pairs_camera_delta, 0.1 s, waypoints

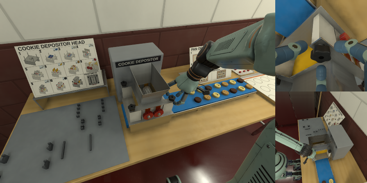R 180 27 587, -28 59 76, -81 28 -52, 46, tips 0 -32 146, 27 16 146, -26 15 146. Base. Camera 1437, 0 -71 -70

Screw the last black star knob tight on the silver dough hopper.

position x=+0 y=+4 z=+5 rotation rx=-0.2 ry=-4.3 rz=-4.2 grip=+4 thumb thumb_x=+0 thumb_y=-1 thumb_z=+1 index index_x=+2 index_y=+1 index_z=+1 middle middle_x=-3 middle_y=+1 middle_z=+1 | base forward=+0 left=+0 turn_left=+0.0
